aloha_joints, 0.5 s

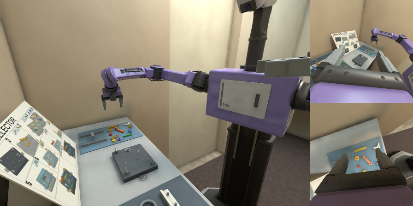R joints 120 71 62 84 -54 -132 -16, 485 -557 152, -15 -40 -91, -95 32 2, 82. L joints 149 84 56 126 -12 -37 141, 446 145 402, 39 -92 -9, -92 -39 -3, 94. Torso joints 713. Base. Camera 822 230 429, -61 -73 -31, -76 65 -2
[2.604, 1.464, 0.971, 2.195, -0.201, -0.654, 2.457, 1.00, 2.094, 1.231, 1.085, 1.464, -0.949, -2.297, -0.273, 0.87, 0.713, 0.000, 0.000, 0.000]

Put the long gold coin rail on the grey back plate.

[2.604, 1.465, 0.971, 2.196, -0.201, -0.654, 2.457, 1.00, 1.934, 1.257, 1.072, 1.447, -1.267, -1.952, -0.588, 0.87, 0.713, 0.000, 0.000, 0.000]
